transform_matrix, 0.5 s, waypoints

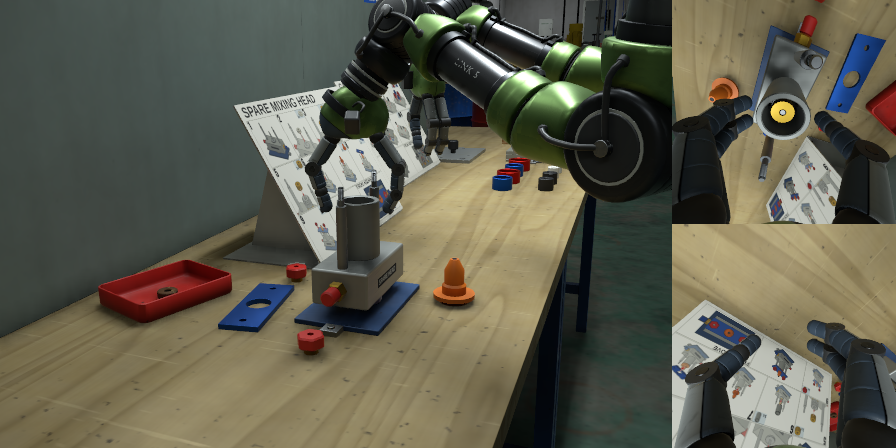R 615 -184 173, 0 0 -100, -86 52 0, 51, tips 0 -35 146, 12 33 147, -12 33 147. L 485 174 152, -2 0 -100, 84 54 -2, 69, tips 0 43 146, 12 -42 147, -12 -42 147. Base. Camera -89 862 365, 64 -72 -26, -75 -66 -3
right matrix: -0.518 -0.856 -0.005 0.615 -0.856 0.518 0.000 -0.184 0.002 0.004 -1.000 0.173; gripper: 0.051; thumb: 0.000 -0.035 0.146; index: 0.012 0.033 0.147; middle: -0.012 0.033 0.147
left matrix: -0.541 0.840 -0.024 0.485 0.841 0.542 -0.001 0.174 0.012 -0.021 -1.000 0.152; gripper: 0.069; thumb: 0.000 0.043 0.146; index: 0.012 -0.042 0.147; middle: -0.012 -0.042 0.147
base: 0.000 0.000 0.000

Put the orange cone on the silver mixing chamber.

right matrix: -0.511 -0.860 -0.005 0.615 -0.860 0.511 0.000 -0.183 0.003 0.004 -1.000 0.173; index: 0.012 0.034 0.147
left matrix: -0.541 0.841 -0.023 0.426 0.841 0.541 -0.001 0.116 0.012 -0.020 -1.000 0.182; index: 0.012 -0.043 0.147; middle: -0.012 -0.043 0.147
